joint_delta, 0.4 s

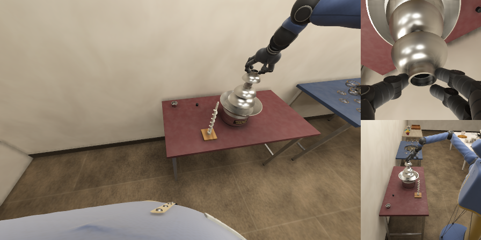R joints 118 39 -112 101 -65 -11 72, 947 -223 424, 58 0 -81, 16 98 12, 36, tips 0 -30 177, 15 32 178, -15 26 177. Torso joints 674. Base. Camera 133 16 768, 64 19 -74, 28 -96 -1

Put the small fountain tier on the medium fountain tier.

R492502499502505492500485t500505499i500492499m500500500 B500500500
